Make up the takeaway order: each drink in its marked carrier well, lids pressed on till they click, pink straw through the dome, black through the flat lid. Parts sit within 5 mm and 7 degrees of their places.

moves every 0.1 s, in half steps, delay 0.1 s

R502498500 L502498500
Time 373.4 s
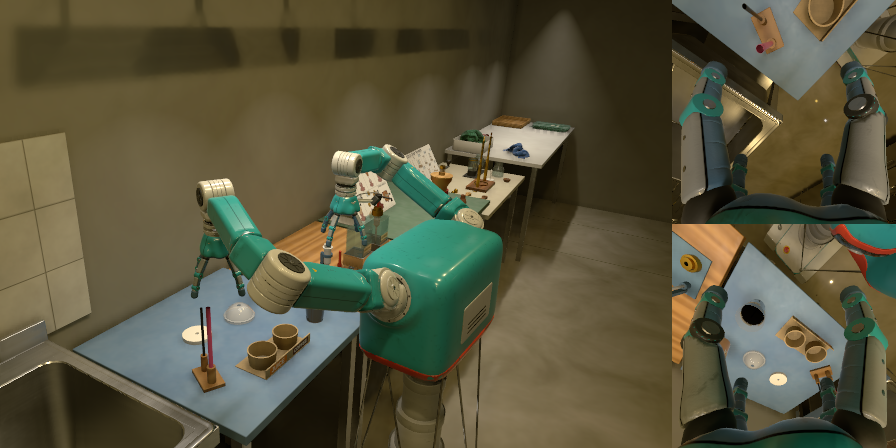C522 R512651606500600500442500419126t500427623i572500623m500572623r428500623e548612668 L438651527501600501558499581126t500573623i573500623m500427623r427500623e479618471

R502492500e494506501 L502492500
R502480500e486508502 L502480500e492496499
R502464498e484498500 L502464500e486490500
R500452498e485488496 L502454498e488478500
R502446498e487482496 L502446500e490472503
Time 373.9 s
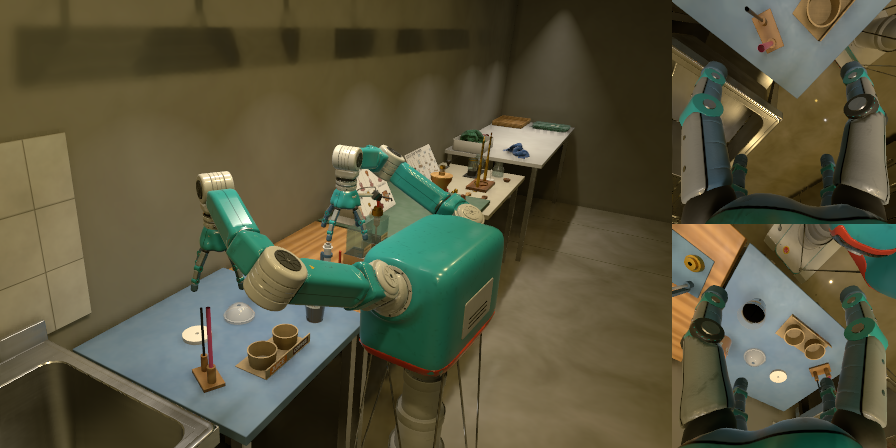C522 R512645606500600499442500419126t500427623i572500623m500572623r428500623e546612668 L438645527501600501558499581126t500573623i573500623m500427623r427500623e477617471

R504452499e491478495 L502450500e492470503
R500460500e493478497 L500458500e494470501
R500460498e493478497 L500460500e494472501
R502462498e493478497 L500464500e494474501
R502464500e492480499 L502464500e494476501
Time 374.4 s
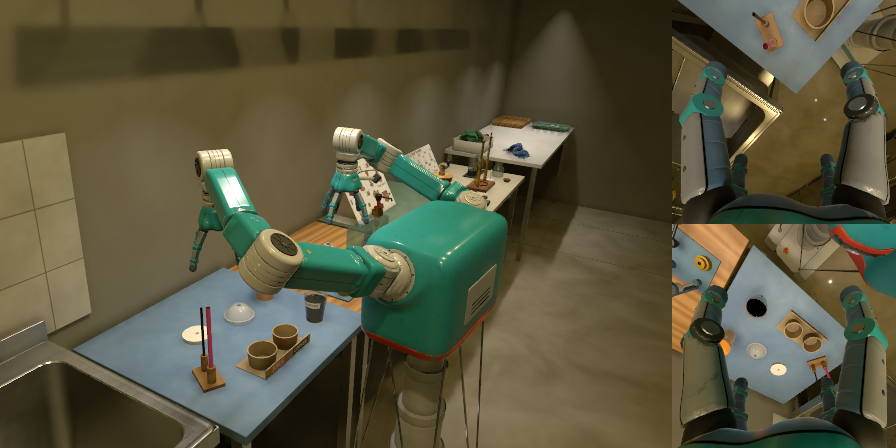C522 R512633606500600499442500419126t500427623i572500623m500572623r428500623e544606666 L438633527500600501558499581126t500573623i573500623m500427623r427500623e475609471

R502472500e490486501 L502472500e493476497
Re492498501 Le495490497
hold
R500498500
L502494500
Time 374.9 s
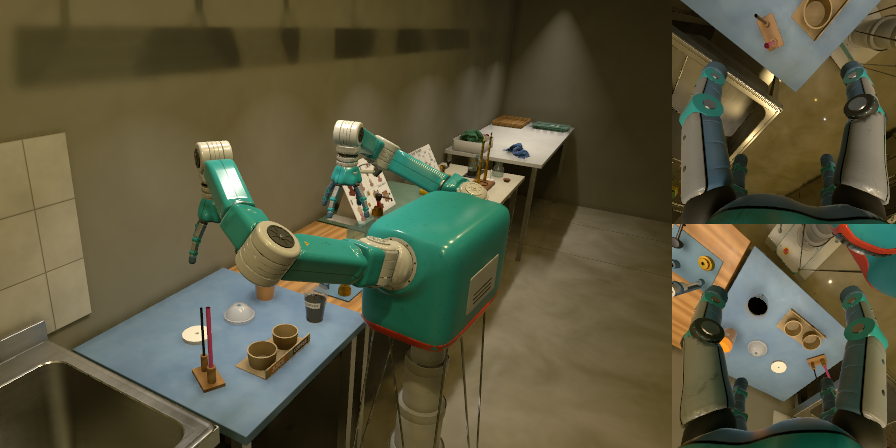C522 R512630606500600499442500419126t500427623i572500623m500572623r428500623e542603666 L438629527500600500558499581126t500573623i573500623m500427623r427500623e474605471

hold
B500500499
B498500492
B496500479
L504496499 B493500463
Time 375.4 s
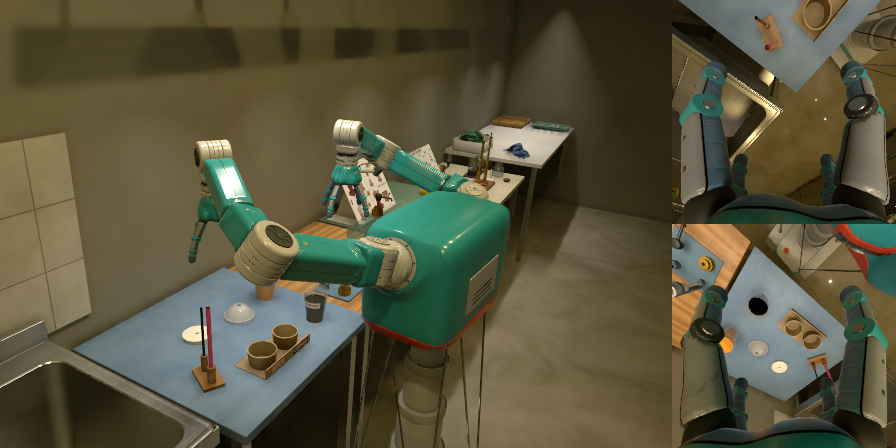C522 R513629606500600499441500420126t500427623i572500623m500572623r428500623e543603666 L438629528500600500559499581126t500573623i573500623m500427623r427500623e473605471

B490499450
L500498502 B489498440
R500498502 L499498502 B487497431
R501498502 L499498502500502500500 B486496423
B486494419
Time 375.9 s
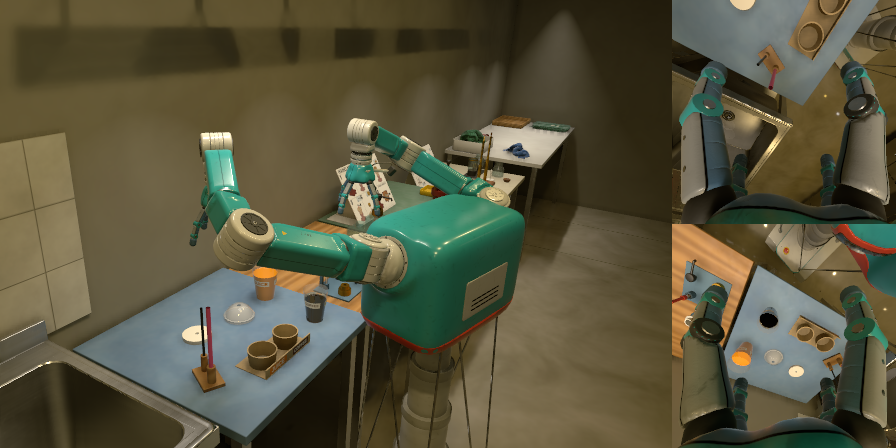C522 R524629612500600499427500432126t500427623i572500623m500572623r428500623e562603666 L435629550500600500573499568126t500573623i573500623m500427623r427500623e460605486

B487492419
B488490420
R501498502 B490488427
B493487438
B497485452
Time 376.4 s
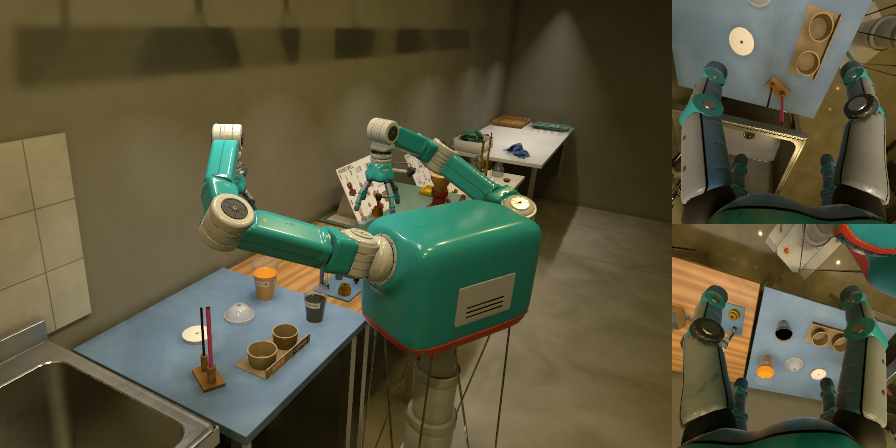C522 R537629616500600500414500449126t500427623i572500623m500572623r428500623e587603660 L438629574500600500587499550126t500573623i573500623m500427623r427500623e448605507

L500498500 B500484471
R497498499
L499498496
L501496492502498499500
hold
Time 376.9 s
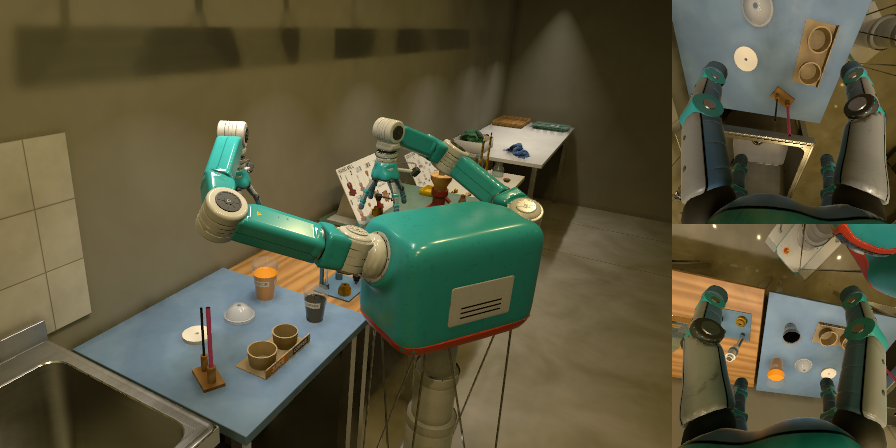C522 R541629619500600500410500455126t500427623i572500623m500572623r428500623e595603658 L438629583501600500590499544126t500573623i573500623m500427623r427500623e443605518

L502498499500500500500
hold
hold
hold
B500500500 E501500
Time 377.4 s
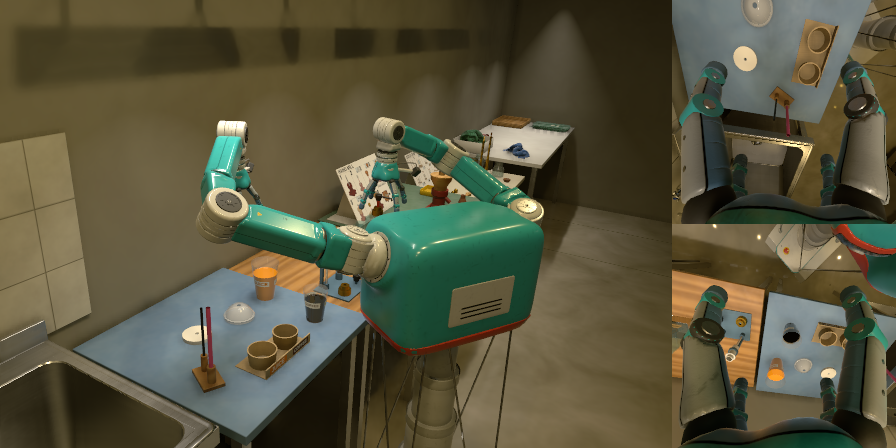C522 R541629619500600500411500455126t500427623i572500623m500572623r428500623e595603658 L438629583501600501590499544126t500573623i573500623m500427623r427500623e444605517

E517505
E545514
E575523
E592528
E588527
